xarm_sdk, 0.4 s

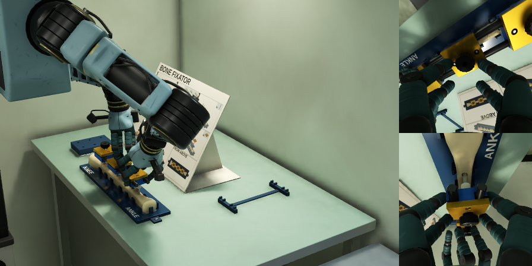R 301 -26 89, -4 59 -81, -100 -1 5, 48, tips 18 -31 131, 19 34 131, -19 29 130, -19 -28 130. L 312 64 114, 7 -4 -100, 52 86 0, 33, tips 18 25 131, 19 -25 132, -19 -24 131, -19 25 131. Base. Camera -315 -1367 795, 48 79 -37, 85 -52 0
right.set_servo_cartesian([300.7, -26.3, 89.4, 176.4, 36.1, -91.7])
right.set_gripper_position(367)
right.move_thumb(18.2, -30.9, 130.6)
right.move_index(18.6, 33.6, 131.0)
right.move_middle(-18.6, 28.7, 130.3)
right.move_ring(-18.6, -27.7, 130.1)
left.set_servo_cartesian([312.3, 64.4, 114.2, 179.8, 4.4, 148.9])
left.set_gripper_position(253)
left.move_thumb(18.4, 24.5, 131.4)
left.move_index(18.6, -25.0, 131.5)
left.move_middle(-18.6, -24.4, 130.9)
left.move_ring(-18.6, 24.6, 131.0)
base.move(0.0, 0.0, 0.0)

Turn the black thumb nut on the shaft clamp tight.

right.set_servo_cartesian([300.9, -26.3, 89.0, 176.7, 36.0, -91.6])
right.set_gripper_position(252)
right.move_thumb(18.3, -27.8, 130.1)
right.move_index(18.6, 23.7, 129.0)
right.move_middle(-18.6, 28.6, 130.9)
right.move_ring(-18.6, -25.0, 129.8)
left.set_servo_cartesian([314.9, 74.6, 112.5, 179.9, 4.9, 182.9])
left.set_gripper_position(252)
left.move_thumb(18.4, 25.0, 131.4)
left.move_index(18.6, -24.8, 131.5)
left.move_middle(-18.6, -24.3, 130.9)
left.move_ring(-18.6, 24.2, 131.3)
